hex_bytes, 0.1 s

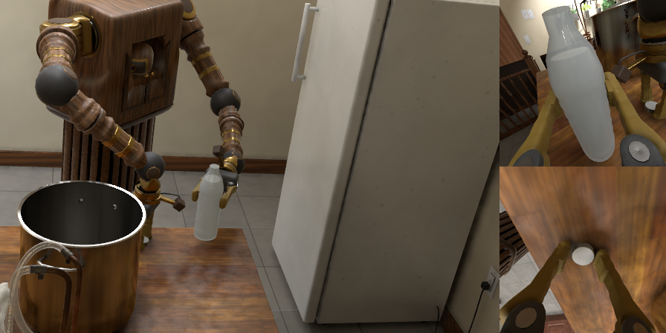R -122 1060 1594, -1 100 0, -25 0 -97, 36. L 34 935 1626, -25 0 -97, -97 0 25, 57. Camera 1076, 7 45 89, 99 -14 0

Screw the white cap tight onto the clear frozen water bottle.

800800800800800800CE98008008008008008008A9
